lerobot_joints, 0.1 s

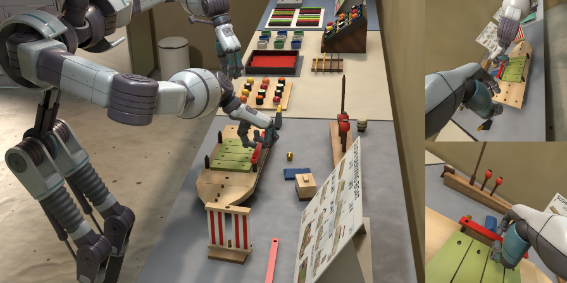R joints 111 28 -108 113 -141 72 -85, 687 42 95, 6 1 -100, 100 7 6, 4, tips 24 40 132, 27 73 135, 9 56 79. L joints 97 88 -73 136 86 -54 7, 506 290 255, 1 0 -100, -74 67 -1, 29, tips 21 -34 154, 33 -83 155, 9 -83 154. Torso joints 482. Base. Camera 1179 -1624 1000, -33 83 -45, 94 34 -6
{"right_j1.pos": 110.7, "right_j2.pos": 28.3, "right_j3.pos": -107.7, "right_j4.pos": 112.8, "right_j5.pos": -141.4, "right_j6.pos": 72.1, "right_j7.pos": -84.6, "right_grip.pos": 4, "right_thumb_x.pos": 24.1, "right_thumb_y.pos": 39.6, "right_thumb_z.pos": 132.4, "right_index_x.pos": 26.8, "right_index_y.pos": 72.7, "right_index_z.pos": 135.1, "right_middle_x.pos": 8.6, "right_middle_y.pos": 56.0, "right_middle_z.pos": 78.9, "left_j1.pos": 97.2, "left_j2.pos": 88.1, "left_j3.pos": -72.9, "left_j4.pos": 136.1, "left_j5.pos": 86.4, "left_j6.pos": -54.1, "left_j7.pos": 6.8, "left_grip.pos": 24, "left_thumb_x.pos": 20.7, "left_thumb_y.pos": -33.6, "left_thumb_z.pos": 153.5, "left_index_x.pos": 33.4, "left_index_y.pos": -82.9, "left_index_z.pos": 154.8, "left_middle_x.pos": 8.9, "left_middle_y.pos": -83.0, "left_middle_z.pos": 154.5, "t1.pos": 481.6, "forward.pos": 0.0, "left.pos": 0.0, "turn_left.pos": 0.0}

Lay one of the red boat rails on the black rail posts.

{"right_j1.pos": 110.7, "right_j2.pos": 28.4, "right_j3.pos": -107.7, "right_j4.pos": 112.7, "right_j5.pos": -141.4, "right_j6.pos": 72.0, "right_j7.pos": -84.7, "right_grip.pos": 3, "right_thumb_x.pos": 24.1, "right_thumb_y.pos": 39.5, "right_thumb_z.pos": 132.4, "right_index_x.pos": 26.8, "right_index_y.pos": 72.8, "right_index_z.pos": 135.2, "right_middle_x.pos": 8.6, "right_middle_y.pos": 56.0, "right_middle_z.pos": 78.9, "left_j1.pos": 97.2, "left_j2.pos": 88.1, "left_j3.pos": -72.9, "left_j4.pos": 136.1, "left_j5.pos": 86.4, "left_j6.pos": -54.1, "left_j7.pos": 6.9, "left_grip.pos": 25, "left_thumb_x.pos": 20.8, "left_thumb_y.pos": -33.5, "left_thumb_z.pos": 153.6, "left_index_x.pos": 33.3, "left_index_y.pos": -82.9, "left_index_z.pos": 154.8, "left_middle_x.pos": 8.9, "left_middle_y.pos": -83.5, "left_middle_z.pos": 155.1, "t1.pos": 481.6, "forward.pos": 0.0, "left.pos": 0.0, "turn_left.pos": 0.0}
